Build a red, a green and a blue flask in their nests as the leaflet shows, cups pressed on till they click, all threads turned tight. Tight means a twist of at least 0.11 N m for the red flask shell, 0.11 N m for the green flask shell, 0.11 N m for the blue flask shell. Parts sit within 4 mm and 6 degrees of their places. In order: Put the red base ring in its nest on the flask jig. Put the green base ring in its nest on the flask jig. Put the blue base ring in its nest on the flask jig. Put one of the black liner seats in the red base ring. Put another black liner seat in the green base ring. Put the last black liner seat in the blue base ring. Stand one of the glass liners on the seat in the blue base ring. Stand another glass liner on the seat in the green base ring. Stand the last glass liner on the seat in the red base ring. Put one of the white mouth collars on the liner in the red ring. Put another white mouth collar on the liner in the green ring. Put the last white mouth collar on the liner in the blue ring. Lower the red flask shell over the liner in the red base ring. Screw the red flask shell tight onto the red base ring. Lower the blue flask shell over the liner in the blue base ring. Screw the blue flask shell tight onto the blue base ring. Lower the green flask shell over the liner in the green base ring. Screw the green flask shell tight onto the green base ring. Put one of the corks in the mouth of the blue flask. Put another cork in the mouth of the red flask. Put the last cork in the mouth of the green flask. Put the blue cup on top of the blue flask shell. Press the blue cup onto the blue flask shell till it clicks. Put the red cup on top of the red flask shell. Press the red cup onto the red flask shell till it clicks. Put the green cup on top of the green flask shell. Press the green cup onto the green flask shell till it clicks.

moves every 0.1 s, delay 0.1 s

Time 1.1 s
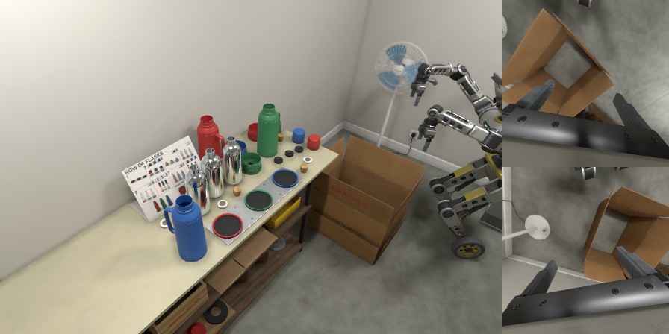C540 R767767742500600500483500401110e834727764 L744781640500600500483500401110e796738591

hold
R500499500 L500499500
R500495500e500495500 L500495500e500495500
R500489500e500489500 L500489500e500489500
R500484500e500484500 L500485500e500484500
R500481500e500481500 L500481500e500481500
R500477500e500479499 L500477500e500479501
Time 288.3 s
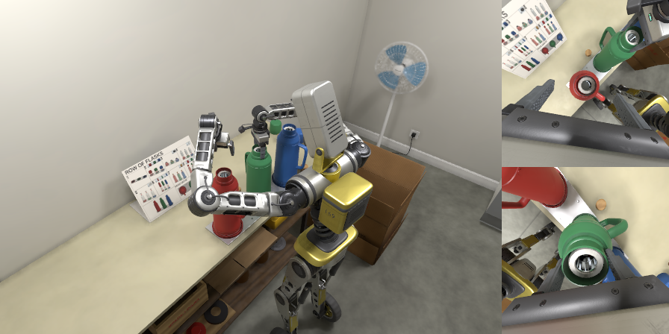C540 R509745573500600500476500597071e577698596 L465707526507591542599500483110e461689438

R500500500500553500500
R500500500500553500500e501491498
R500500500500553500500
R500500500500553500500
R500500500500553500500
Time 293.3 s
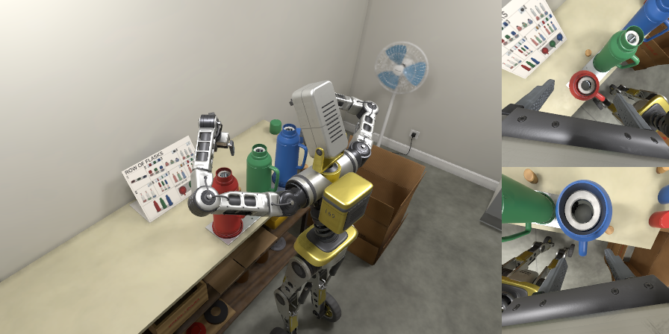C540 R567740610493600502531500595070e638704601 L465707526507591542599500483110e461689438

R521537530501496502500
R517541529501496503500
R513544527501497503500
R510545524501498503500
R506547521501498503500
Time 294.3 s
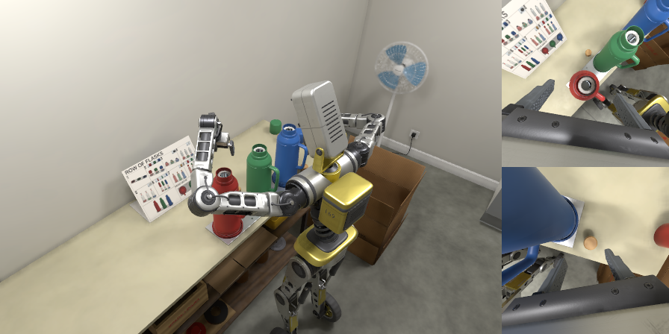C540 R579789634482598503521501598070e650718596 L465707526507591542599500483110e461689438

R499548504501500504500
R499542502501500504500
R499531500
R499520499
R499510500
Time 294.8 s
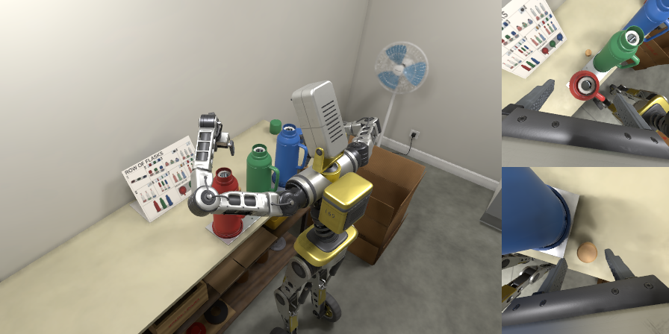C540 R579811636476597505521500598070e646724598 L465707526507591542599500483110e461689438

hold
hold
hold
R499508501
R498516503
R499518502
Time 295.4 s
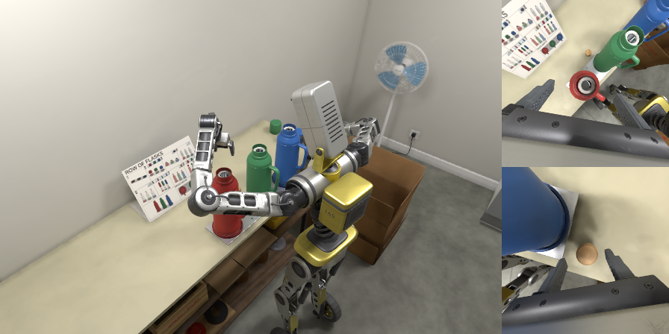C540 R579813636476597505521500598070e645725599 L465707526507591542599500483110e461689438

R500514501
R500508500
hold
hold
R500500499500500500460
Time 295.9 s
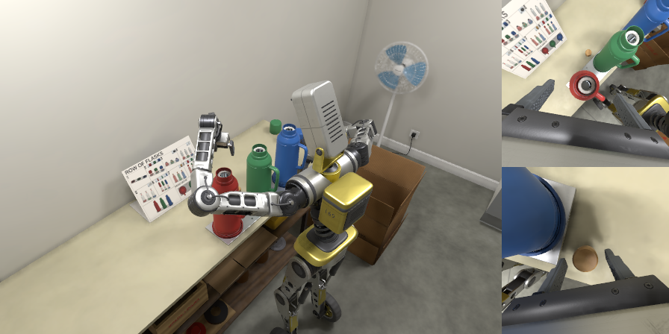C540 R579820637476597505521500598070e642728599 L465707526507591542599500483110e461689438

R500500500500500500460
R500500500500500500460
R500500500500500500490
R500500500500500500490
R500500500500500500490
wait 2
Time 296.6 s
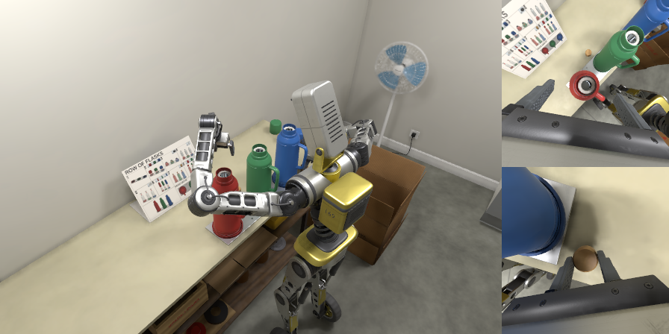C540 R579820637476597505521500598044e642728599 L465707526507591542599500483110e461689438

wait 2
R500488500
R500475500500499500500
R499462502500498500500
R496455502499497500500
R494451503499496500500
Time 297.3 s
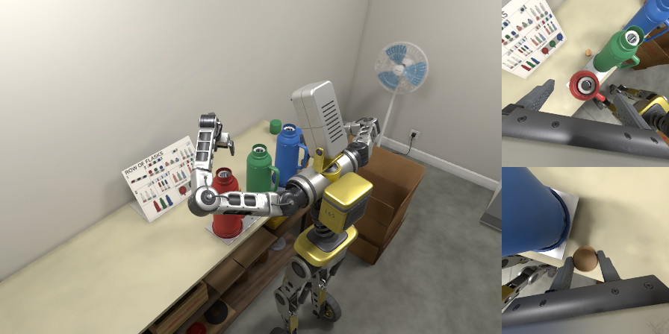C540 R578807637476597505519500598044e645725598 L465707526507591542599500483110e461689438

R493449505500496500500
R492448505500496500500e501485501
R491448505500496500500
R491448505500497500500
R491449504500498500500
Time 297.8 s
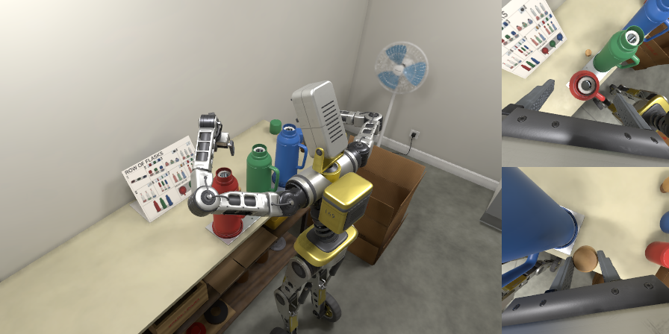C540 R574780639476597503511500599044e647717598 L465707526507591542599500483110e461689438

R490448503500498500500
R489448502
R488448501
R488449499
R488449495500501500500e486482504
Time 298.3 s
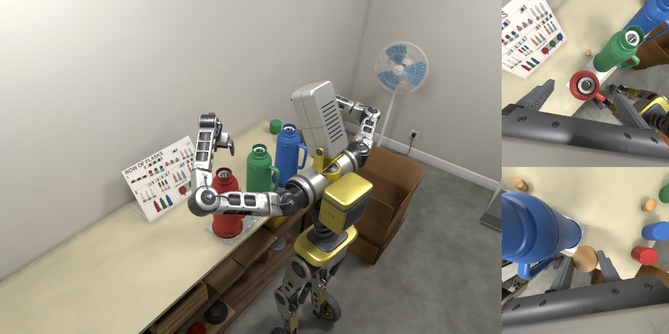C540 R569751641476597502509500600044e643711600 L465707526507591542599500483110e461689438

R487450491499502500500e484480504
R486453484500502500500e485481503
R484457477500503500500e488483501
R484464468500504500500e490485500
R483473461500504500500e491487500
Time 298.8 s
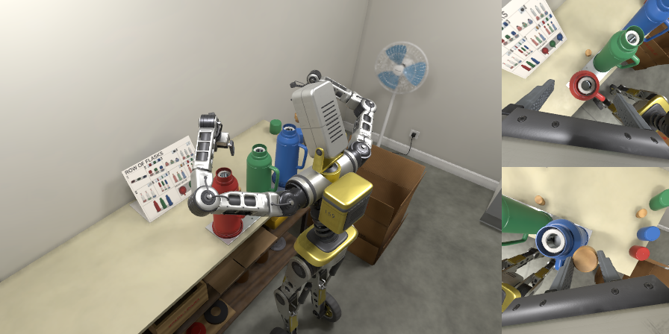C540 R561726632476597503514500599044e635702602 L465707526507591542599500483110e461689438

R484485462500504500500e494491500
R486495468499504500500e495494500
R492505481
R497511494
R500510500
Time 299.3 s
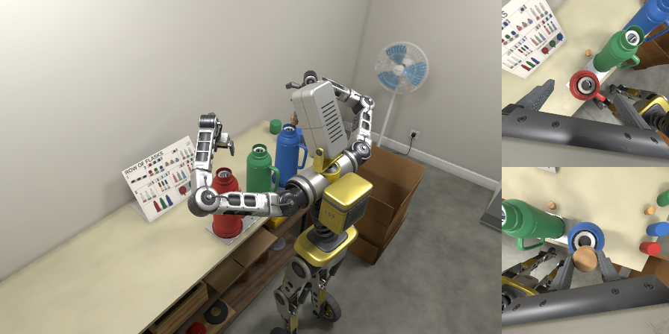C540 R554722617476597505520500598044e632697602 L465707526507591542599500483110e461689438

R500506501
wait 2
R500500500
hold
R499500500
R493502501
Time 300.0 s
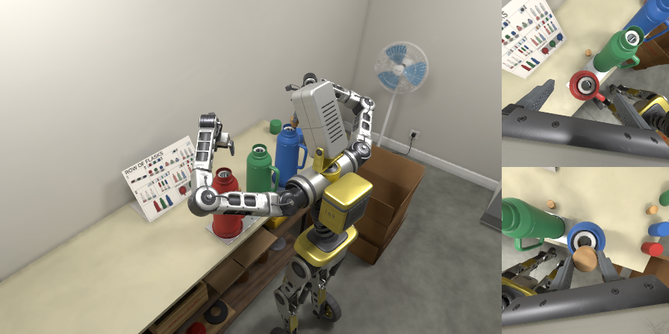C540 R554724617476597504520501598044e633699602 L465707526507591542599500483110e461689438

R487504502501500500500
R486505502
R488504502
R494506501
R498509500
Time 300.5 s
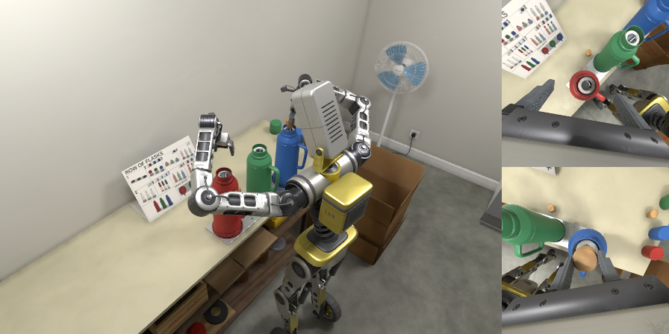C540 R548726618476597505520500598044e628698603 L465707526507591542599500483110e461689438

R500511500
R500511501
R500510500
R500508500
R500505500
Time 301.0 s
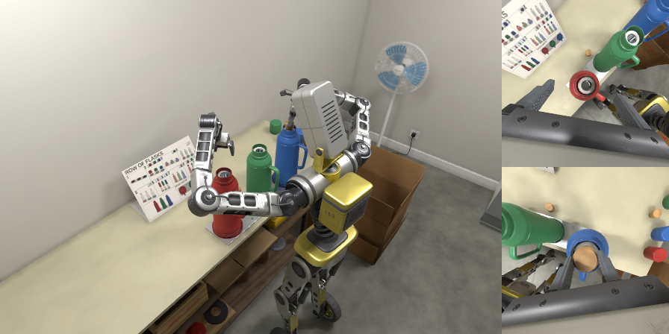C540 R548732618476597505519500598044e629700604 L465707526507591542599500483110e461689438

hold
hold
hold
R500505500
R500509500
R500507500
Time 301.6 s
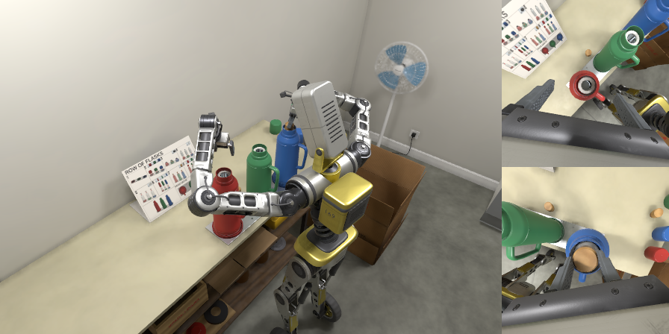C540 R548734618476597505520500598044e629701604 L465707526507591542599500483110e461689438

R500503500500500500511
hold
hold
hold
R500498500 L499501500
R500490500 L493507499501504500500
